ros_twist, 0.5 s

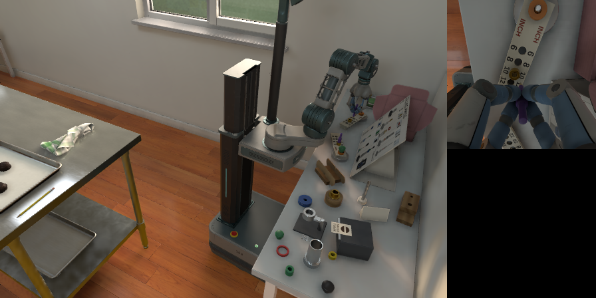R 305 454 117, 0 0 -100, 75 -66 0, 10, tips 0 -14 157, 15 0 157, 0 15 157, -15 0 157. Base. Camera 542 -1236 1017, -43 67 -61, 84 55 0

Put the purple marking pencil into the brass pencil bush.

twist: {linear: {x: -0.027, y: 0.022, z: -0.020}, angular: {x: 0.01, y: -0.06, z: 0.00}}
gripper: {position: 0.000}
thumb: {thumb_x: 0.000, thumb_y: 0.000, thumb_z: 0.000}
index: {index_x: 0.000, index_y: 0.000, index_z: 0.000}
middle: {middle_x: 0.000, middle_y: 0.000, middle_z: 0.000}
ring: {ring_x: 0.000, ring_y: 0.000, ring_z: 0.000}
cmd_vel: {linear: {x: 0.000, y: 0.000}, angular: {z: 0.000}}
